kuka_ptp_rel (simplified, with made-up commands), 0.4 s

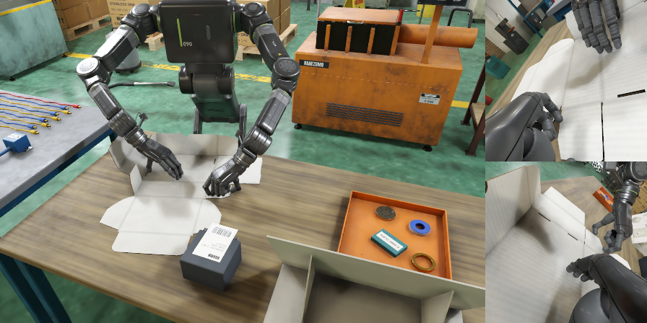R joints 66 27 -83 69 102 -48 -55, 520 -54 14, 3 4 -100, 14 99 5, 96, tips 15 -14 122, 21 106 124, 4 107 125, -12 106 122, -28 104 102. L joints 67 27 -81 46 115 -45 -64, 614 165 2, 5 -9 -99, -48 87 -10, 34, tips 13 -13 109, 16 -79 109, 6 -44 74, -10 -40 66, -21 -39 60. Torso joints 305. Base. Camera 1490 362 778, -80 -11 -59, -11 99 -4

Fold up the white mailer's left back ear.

R: PTP_REL {A1 -0.01, A2 0.06, A3 -0.02, A4 0.12, A5 -0.03, A6 0.05, A7 0.05}
R: GRIP(90.4)
R: SET_middle({middle_x -0.6, middle_y -1.5, middle_z -1.5})
L: PTP_REL {A1 1.88, A2 1.83, A3 -0.64, A4 4.14, A5 -1.66, A6 -0.21, A7 4.14}
L: GRIP(30.6)
L: SET_thumb({thumb_x 2.1, thumb_y -2.0, thumb_z 0.3})
